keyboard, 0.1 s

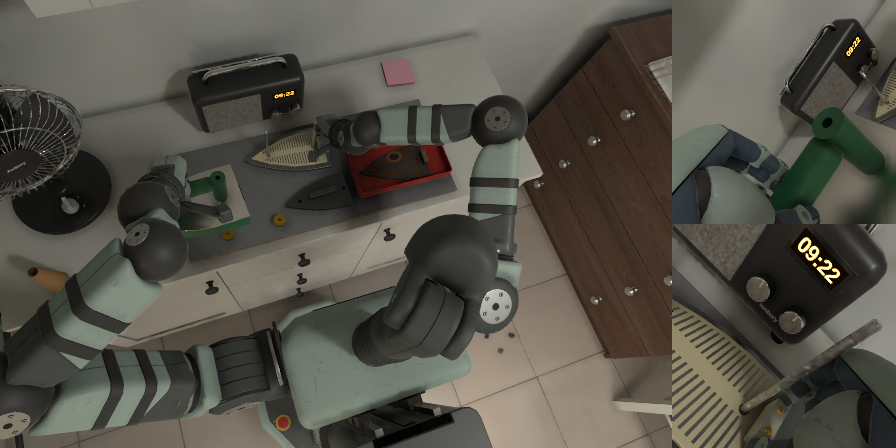R 59 971 541, -11 99 -4, -30 1 95, 16, tips 13 20 105, 12 61 106, 6 38 53, -9 36 47. L -181 712 293, 0 100 0, 19 0 -98, 18, tips 14 -25 104, 15 -56 105, 4 -54 105, -11 -52 102. Base. Camera 1016, 9 94 32, 100 -10 0

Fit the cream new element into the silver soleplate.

R> d1 f1 x15 L> x15
